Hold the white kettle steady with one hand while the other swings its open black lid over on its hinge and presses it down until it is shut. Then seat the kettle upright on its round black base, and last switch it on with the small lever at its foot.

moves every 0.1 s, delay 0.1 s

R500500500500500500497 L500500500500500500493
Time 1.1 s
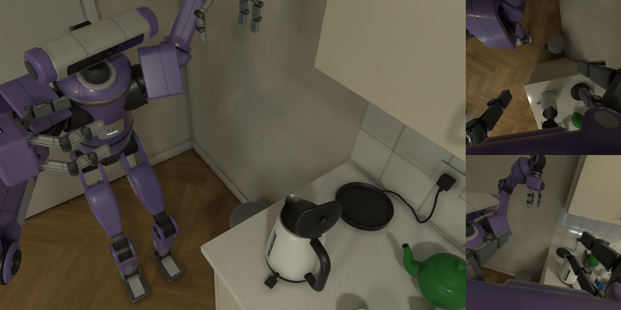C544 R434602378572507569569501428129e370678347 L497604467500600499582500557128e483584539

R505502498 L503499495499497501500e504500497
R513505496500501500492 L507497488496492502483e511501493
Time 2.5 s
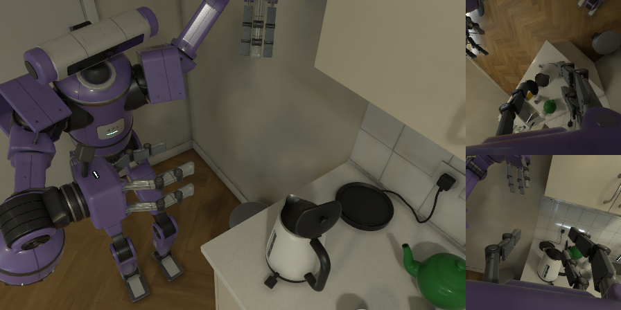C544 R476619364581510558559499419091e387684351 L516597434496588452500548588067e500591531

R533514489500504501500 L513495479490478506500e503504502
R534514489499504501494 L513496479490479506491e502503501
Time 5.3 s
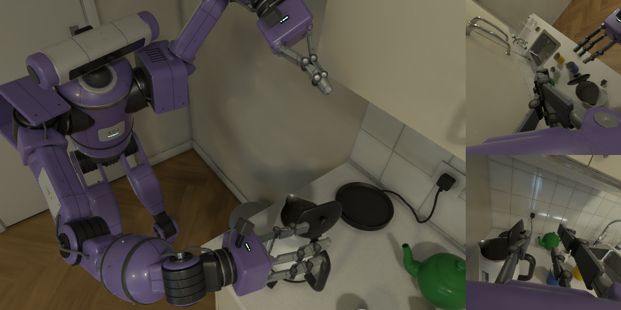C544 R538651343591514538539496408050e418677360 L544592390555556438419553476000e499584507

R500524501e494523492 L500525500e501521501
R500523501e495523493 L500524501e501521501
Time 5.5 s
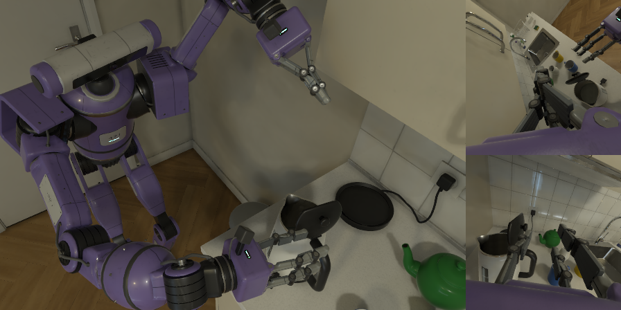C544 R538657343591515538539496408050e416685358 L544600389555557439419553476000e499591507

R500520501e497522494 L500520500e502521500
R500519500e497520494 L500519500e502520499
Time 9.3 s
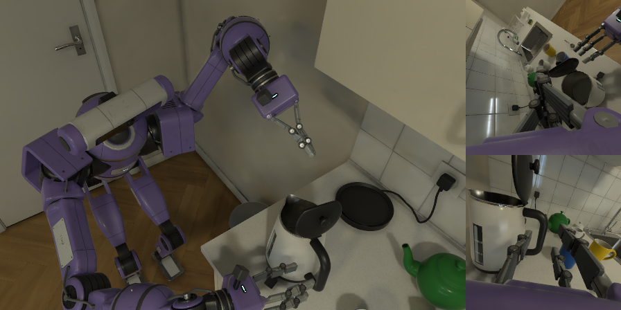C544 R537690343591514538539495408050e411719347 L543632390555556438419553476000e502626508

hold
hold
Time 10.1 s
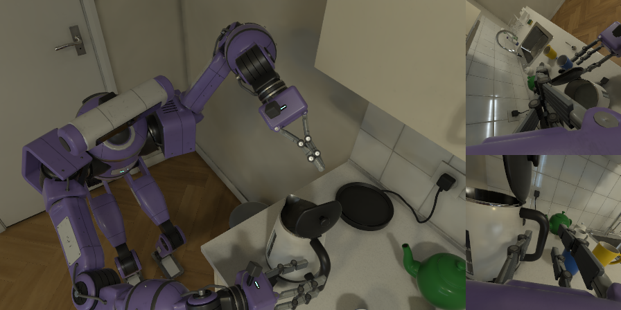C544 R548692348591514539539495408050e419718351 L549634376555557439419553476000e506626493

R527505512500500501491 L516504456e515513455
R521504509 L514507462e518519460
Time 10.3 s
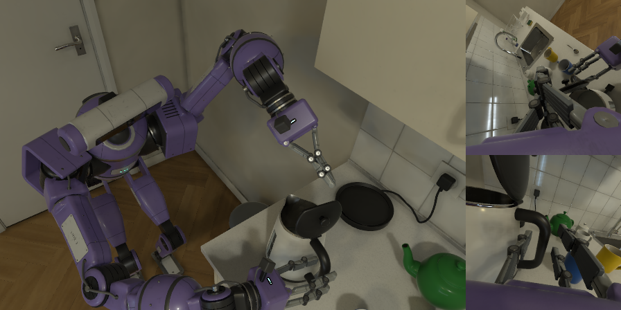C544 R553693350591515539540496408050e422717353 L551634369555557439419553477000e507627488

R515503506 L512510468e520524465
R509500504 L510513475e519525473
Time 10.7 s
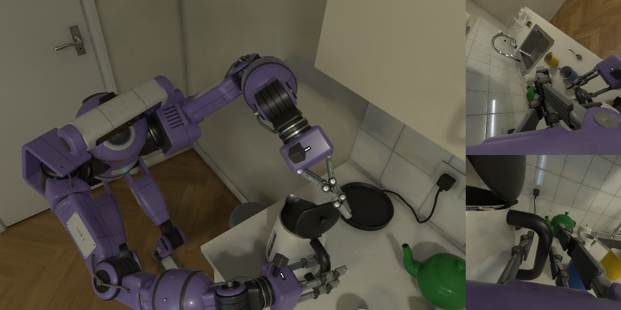C544 R559694352591515538539496408033e428715357 L557642355555557439419553476000e516638471

R499500500 L500523499e508507507
L498517503
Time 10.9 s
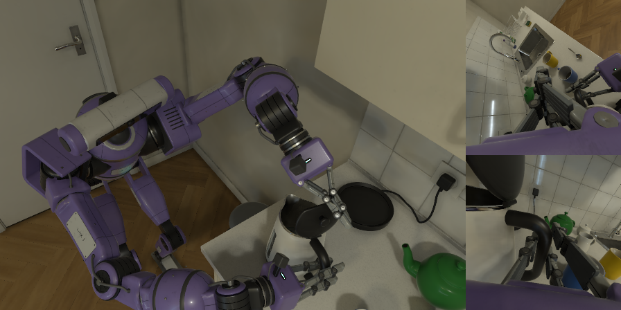C544 R559694352591515538539495408022e428715357 L557646355555556439419553476000e517639471

L498508502
hold
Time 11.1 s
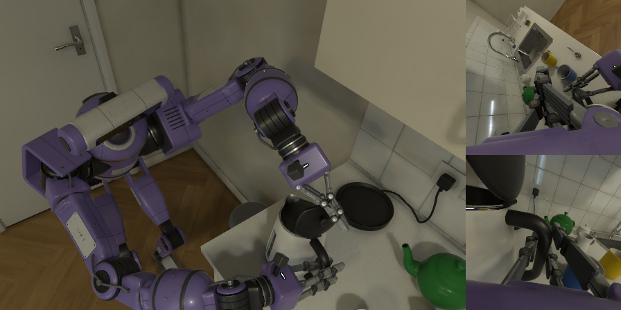C544 R559694352591515538539495408022e428715356 L556649355555556438419553476000e519640474

hold
hold
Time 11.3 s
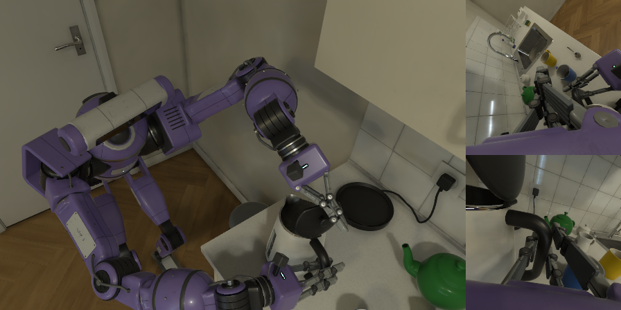C544 R559694352591515538539495408022e428715357 L556649355555556438419553476000e519640474

L497500509
L493501519
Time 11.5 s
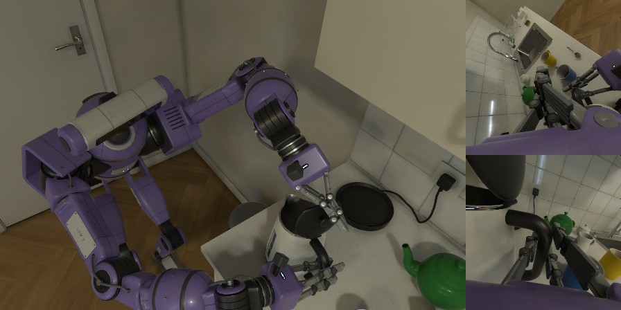C544 R559694352591515538539495408022e428715357 L556649357555556438419553476000e519640475

L490502527
L489505529
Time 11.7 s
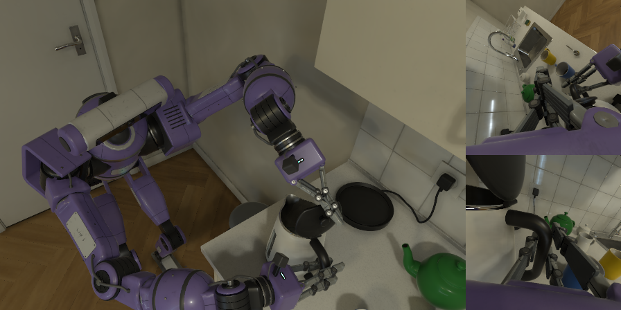C544 R559694352591515538539495408022e428715357 L554649361555556438419553476000e520640478

L488510531
L488515532
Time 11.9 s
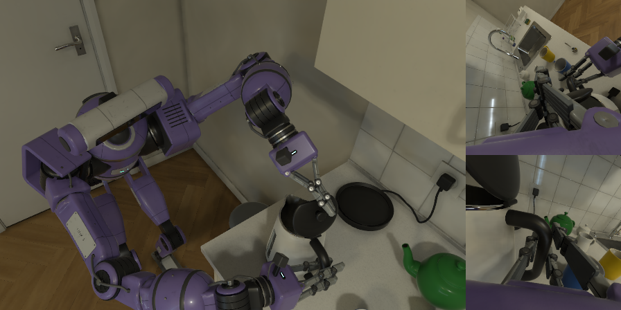C544 R559694352591515538539495408022e428715357 L552651368555556438419554476000e521642484

L489521530
L490527526
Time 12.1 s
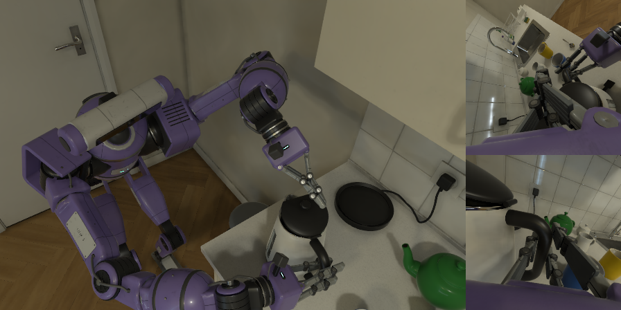C544 R559694352591514538539495408022e428715357 L549656376555556438419554476000e525647494

L493529520
L495527514
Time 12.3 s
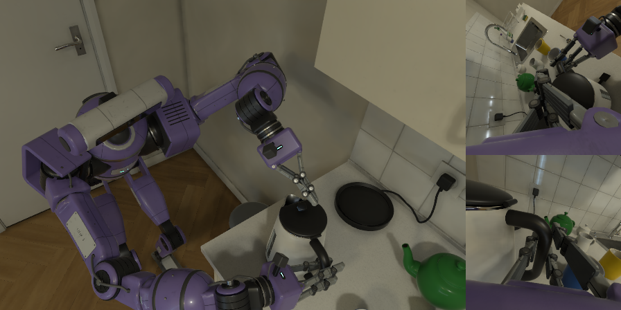C544 R559694352591514538539495408022e428715357 L547661380555556438419554476000e526649497

L497522508
L498516504
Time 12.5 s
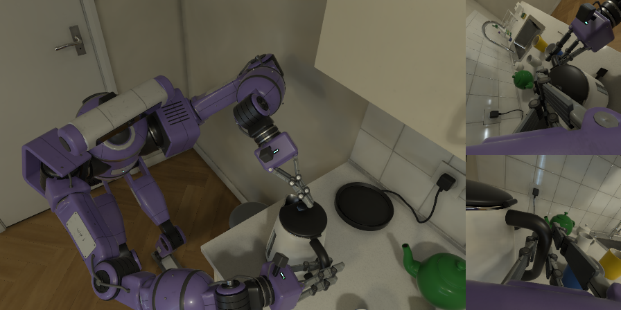C544 R559694352591514538539495408022e428715356 L546667383555556438419554476000e528653502

L499508502
hold
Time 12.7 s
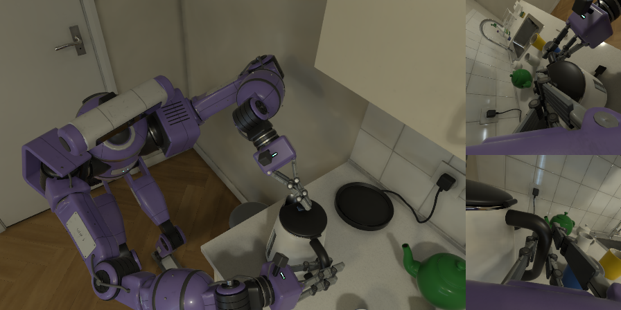C544 R559694352591514538539495408022e428715357 L546669383555556438419553476000e528654502

hold
hold
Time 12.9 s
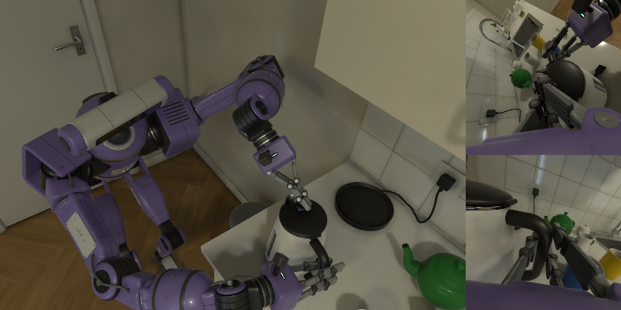C544 R559694352591514538539495408022e428715357 L546669384555556438419553476000e528654502

L500501500
L500504500
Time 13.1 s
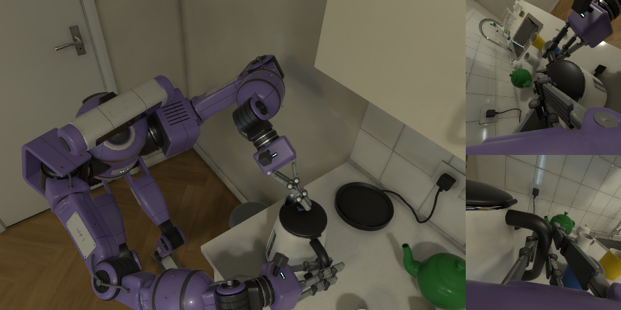C544 R559694352591514538539495408022e428715357 L546669384555556438419553476000e528654502

L500506500
L499506499
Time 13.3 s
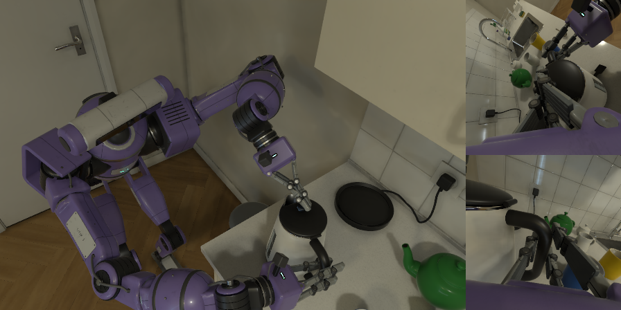C544 R559694352591514538539495408022e428715357 L546670384555556438419554476000e529654502

L499505499
R500500500500500500500 L500500500500500500500
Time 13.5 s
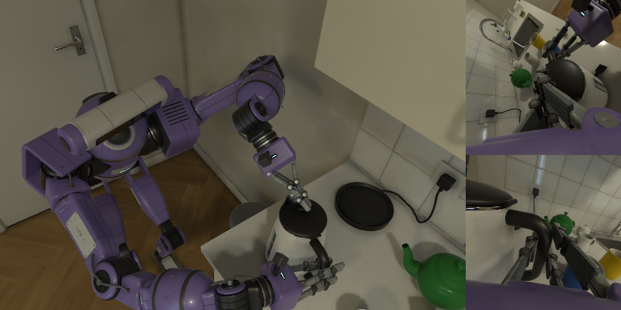C544 R559694353591515538539495408022e428715357 L546670384556556438419554476000e529654502

L500500499
hold
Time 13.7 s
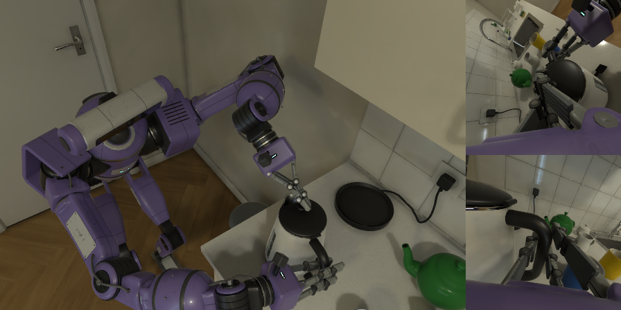C544 R559694353592515538539494408022e428715356 L546670383556556438419554476000e529654502

hold
hold
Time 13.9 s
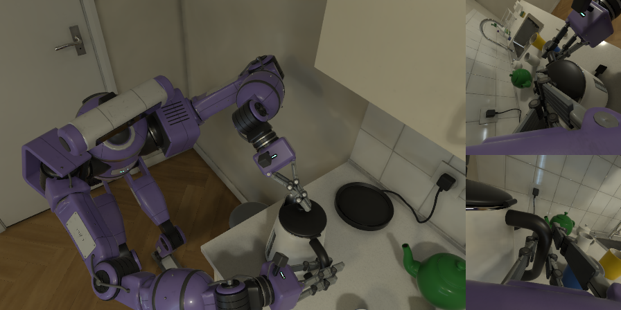C544 R559694353592515538539494408022e428715356 L546670383556556438419554476000e529654502

hold
hold
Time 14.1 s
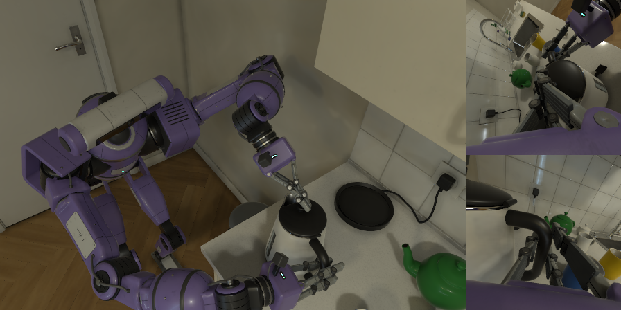C544 R559694353592515538539494408022e428715356 L546670383555556438419554476000e529654502

hold
hold
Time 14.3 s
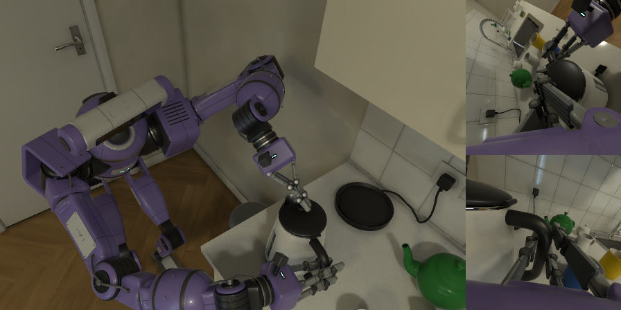C544 R559694353592515538539494408022e428715356 L546670383555556438419554476000e529654502

hold
hold
